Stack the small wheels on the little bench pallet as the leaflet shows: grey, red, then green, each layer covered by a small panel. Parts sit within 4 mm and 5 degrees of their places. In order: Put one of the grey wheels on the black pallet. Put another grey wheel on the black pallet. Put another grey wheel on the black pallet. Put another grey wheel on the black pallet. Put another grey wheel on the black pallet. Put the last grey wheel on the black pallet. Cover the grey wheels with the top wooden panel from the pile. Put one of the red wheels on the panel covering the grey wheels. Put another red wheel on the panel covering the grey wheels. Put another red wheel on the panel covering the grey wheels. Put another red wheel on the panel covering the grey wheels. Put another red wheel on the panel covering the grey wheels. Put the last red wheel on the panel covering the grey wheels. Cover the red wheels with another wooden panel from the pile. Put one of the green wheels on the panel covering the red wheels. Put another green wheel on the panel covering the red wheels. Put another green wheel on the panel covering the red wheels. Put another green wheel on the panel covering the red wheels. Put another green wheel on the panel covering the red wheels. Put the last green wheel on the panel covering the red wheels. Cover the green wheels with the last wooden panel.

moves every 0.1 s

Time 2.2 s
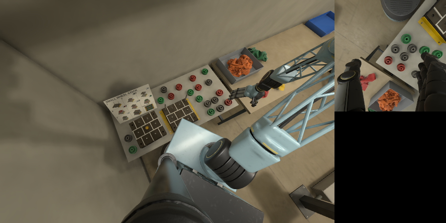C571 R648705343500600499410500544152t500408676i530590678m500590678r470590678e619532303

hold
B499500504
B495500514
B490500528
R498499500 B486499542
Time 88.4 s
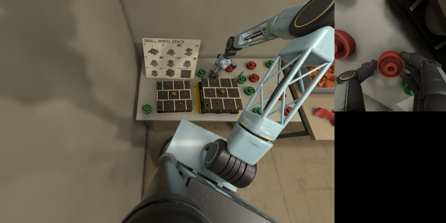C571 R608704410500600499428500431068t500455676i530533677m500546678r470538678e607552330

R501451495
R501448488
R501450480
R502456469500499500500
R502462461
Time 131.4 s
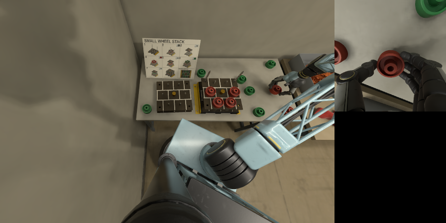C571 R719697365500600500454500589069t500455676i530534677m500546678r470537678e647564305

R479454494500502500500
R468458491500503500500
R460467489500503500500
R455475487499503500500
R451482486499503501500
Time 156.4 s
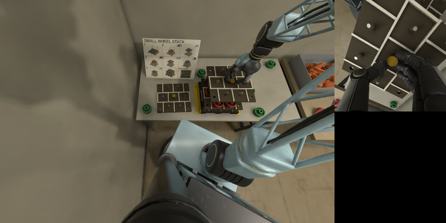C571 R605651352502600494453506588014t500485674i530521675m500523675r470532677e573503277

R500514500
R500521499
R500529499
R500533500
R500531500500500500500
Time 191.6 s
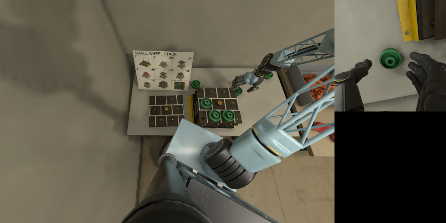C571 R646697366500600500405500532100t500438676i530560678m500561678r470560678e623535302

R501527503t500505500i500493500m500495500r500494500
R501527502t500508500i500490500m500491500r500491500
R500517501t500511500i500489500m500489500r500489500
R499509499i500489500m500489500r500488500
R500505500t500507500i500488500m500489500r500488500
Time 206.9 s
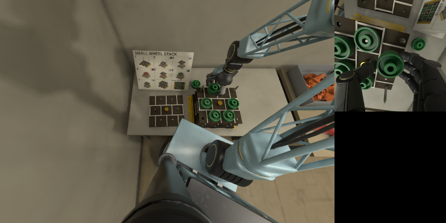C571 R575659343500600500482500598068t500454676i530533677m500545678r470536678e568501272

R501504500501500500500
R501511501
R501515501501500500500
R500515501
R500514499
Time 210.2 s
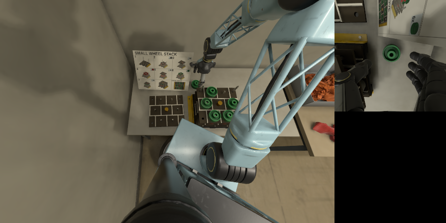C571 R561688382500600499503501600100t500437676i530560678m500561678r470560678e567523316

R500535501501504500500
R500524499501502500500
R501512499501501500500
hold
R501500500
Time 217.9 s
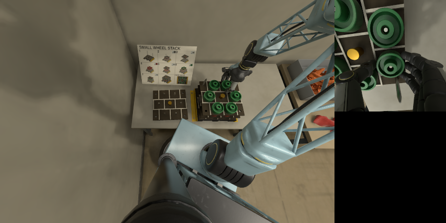C571 R604671357500600499517501599073t500452676i530536677m500548678r470538678e583510292

R500498499t500493500i500510500m500507500r500510500
R500489500t500489500i500518500m500509500r500517500
R497478500t500492500i500514501r500513500
R486471501500497500500t500497500m500502500
R472469502500494500500t500501500m500499500r500502500
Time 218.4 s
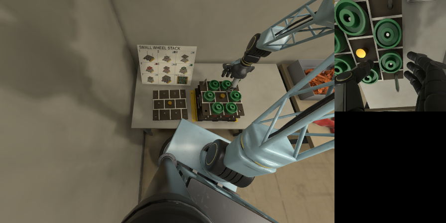C571 R600661357500600500514500599090t500443676i530553678m500557678r470553678e579507286

R458479502500492500500m500498500
R449492502500491500500m500497500
R446503503500491500500
R446507503500491500500
R445509503500490500500
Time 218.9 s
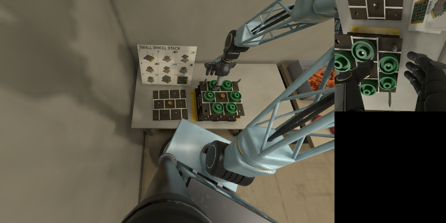C571 R572660359501600500497500600087t500444676i530553678m500554678r470553678e570504282

R445510502500490501500
R446510501500490501500
R447510498500490501500
R446510494500490501500
R446510491500490501500
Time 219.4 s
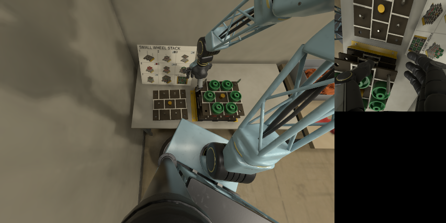C571 R543665357501600500478500598086t500444676i530553678m500554678r470553678e561506288

R448510486500490500500
R450511480500491501500
R454512474500491501500
R457515471500490501500
R462524473500490501500
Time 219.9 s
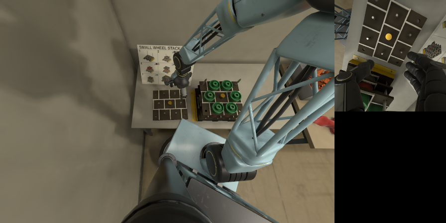C571 R517673345501600500460500592086t500444676i530553678m500554678r470553678e551507291

R468534477500490500500
R478542484500491500500
R487544489500492501500
R495536494500493501500
R498524498500495501500
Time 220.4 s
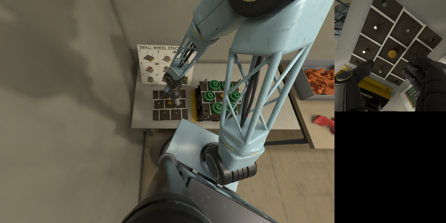C571 R508693339501600499447501585086t500444676i530553678m500554678r470553678e538517305

R499511499
R501503500
R501500500
hold
R500502500t500502500i500499500m500499500r500498500
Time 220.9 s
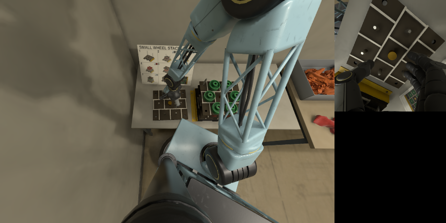C571 R508695339500600500446500584086t500444676i530553678m500554678r470553678e537519308

R500512501t500505500i500495500m500495500r500495500
R501523501t500508500i500492500m500492500r500491500
R500524501t500511500i500489500m500489500r500489500
R500518500t500512500i500488500m500488500r500488500
R500510499501500500500t500512500i500490500m500489500r500490500
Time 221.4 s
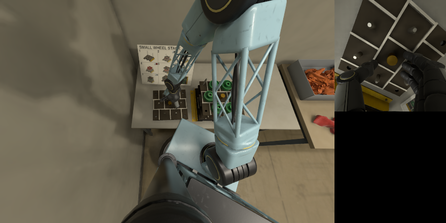C571 R508705339500600499446501584062t500456676i530541678m500541678r470540678e531526315

R500506499t500506499i500497499m500497499r500497500
Rt500501500i500499500m500499500
Rt500502500i500498500m500498500r500498500
Rt500505500i500497500m500497500r500497500
Rt500514497i500493499m500493499r500493499
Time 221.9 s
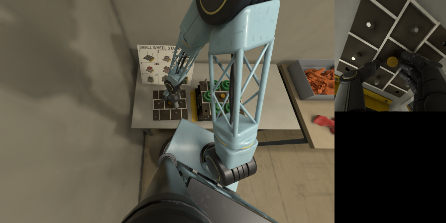C571 R508706339500600500446500584051t500462676i530536678m500536678r470536678e530527316

Rt500511500i500491500m500491500r500500501
Rt500514499i500490499m500490499r500502500
Rt500517496i500487496m500487496
Rt500518495i500487496m500487496r500501500
Rt500518495i500488496m500488496
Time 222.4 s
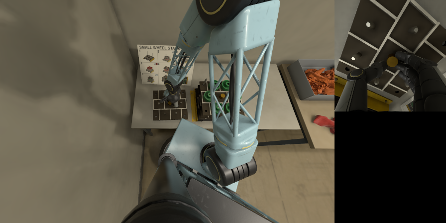C571 R508706339500600500446500584017t500483672i530521675m500523676r470537678e529526315

Rt500516495i500488495m500488495
Ri500488495
Rm500488495
Rm500488496
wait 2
R500489500500499500500
R500477500
R500464500
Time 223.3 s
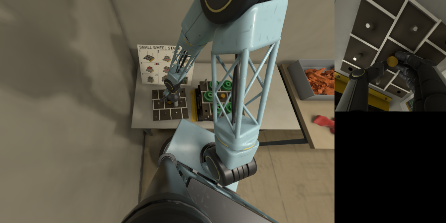C571 R508702339501600500446500584015t500485673i530520675m500523675r470537678e532524312

R501453500
R500447501
R500446500
R500446500500501501500
R501445501
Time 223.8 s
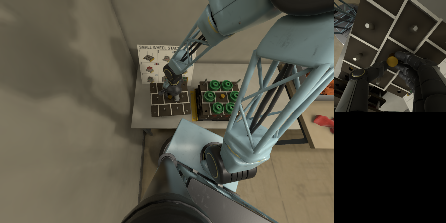C571 R508676339500600501446500584014t500485673i530520674m500522675r470536678e546508292

R504445501
R508447501
R517451500499501500500
R527455500
R537464500
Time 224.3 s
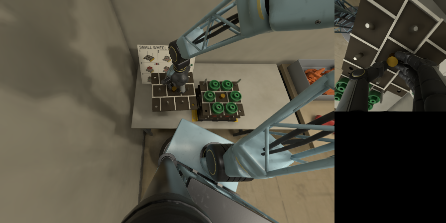C571 R515650339501600501447500585014t500485673i530520674m500522675r470536678e554499267

R545473500
R550483499
R552490498500501500500
R553494499
R553495499
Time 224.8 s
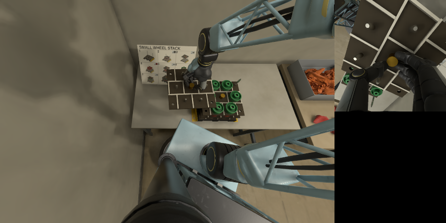C571 R542642338500600501448499585014t500485673i530520674m500522675r470536678e557496253

R553495499
R553495498500501499500
R553495498
R552495498
R552496499
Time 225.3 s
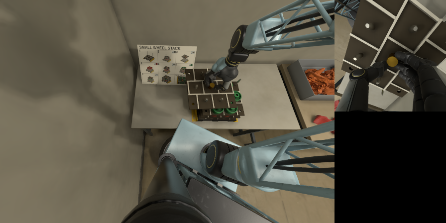C571 R570640337500600500448499586014t500485673i530520674m500522675r470536678e560496250

R552497499
R551498499500501499500
R546500499
R534503499
R521506499
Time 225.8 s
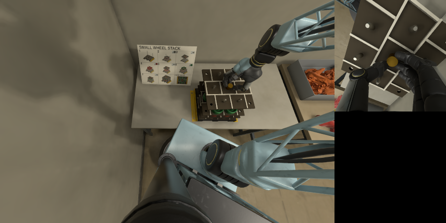C571 R594641337500600500449499586014t500485673i530520674m500522675r470536678e565497254

R509504500
hold
hold
hold
R499503499497503498500
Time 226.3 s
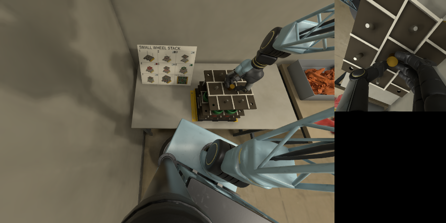C571 R597643337501600500449500586014t500485673i530520674m500522675r470536678e566497256

R499508499495505497500
R498511500496504498500
R499510500
R500510499
R500510500
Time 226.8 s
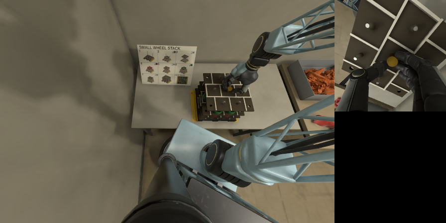C571 R597649336504600495454506589014t500485673i530520674m500522675r470536678e568498263

R500512500
R500513499
R500513499
R500511500
R500509500
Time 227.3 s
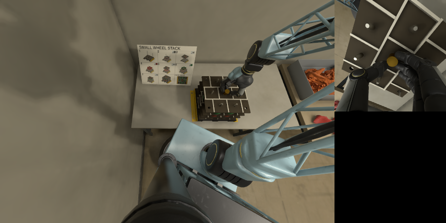C571 R597657336504600495454506589014t500485673i530520674m500522675r470536678e571500269

R500506500
hold
hold
hold
Rt500489500i500506499m500506499
Rt500491498
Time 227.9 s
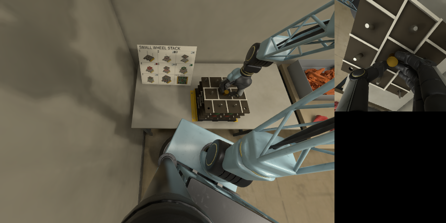C571 R597659337504600495454506588016t500484673i530520674m500523675r470536678e572501271

Rt500493497i500505498m500505498
Rt500490499i500506499m500506499
R500503500t500486502i500511502m500510502
Rt500488504i500507503m500506503
Rm500502502
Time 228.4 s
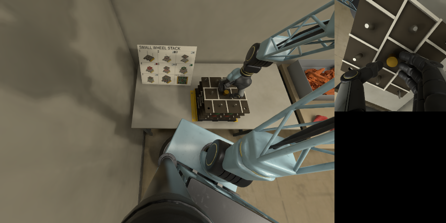C571 R597659337504600496454506588044t500467673i530533675m500534676r470536678e572501271

R500501499i500502502m500500502
Ri500502502
Rm500501501
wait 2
R500492499t500494501i500504501m500505501r500503500
R500481499t500491501i500507501m500508501r500508500
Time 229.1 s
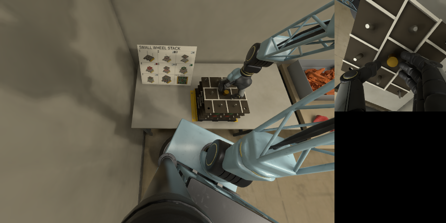C571 R596658336504600496454506588049t500463675i530536677m500536678r470537678e571500269

R500468500t500488501i500510501m500511501r500510500
R500460501t500488500i500511500m500511500r500511500
R501455501t500490500i500509500m500509500r500508500
R501453500
R500454500i500503500
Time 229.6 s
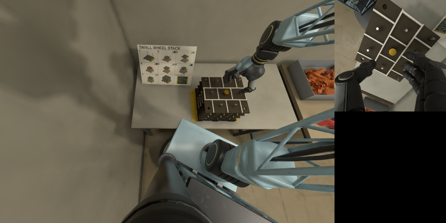C571 R597636336504600496454505588077t500449676i530549678m500549678r470549678e564497254

R500459500
R500475501
R501491501
hold
R501501500
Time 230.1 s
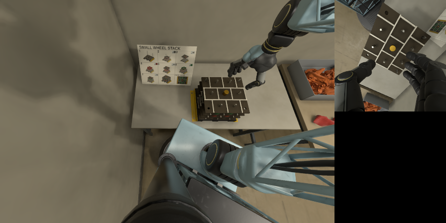C571 R596625336504600495454506589079t500448676i530550678m500550678r470550678e561496247

hold
hold
hold
hold
hold
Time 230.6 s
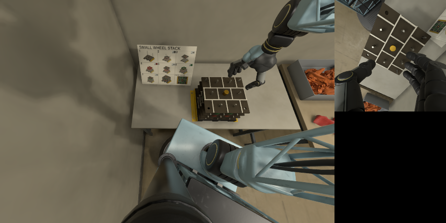C571 R597625336504600495454506589079t500448676i530550678m500550678r470550678e561496247

hold
hold
hold
hold
hold
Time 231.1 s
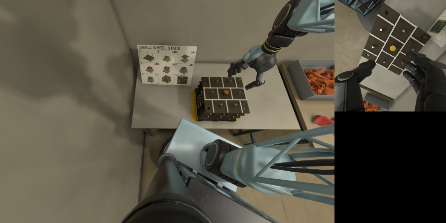C571 R597625336504600495454506589079t500448676i530550678m500550678r470550678e561496247

done
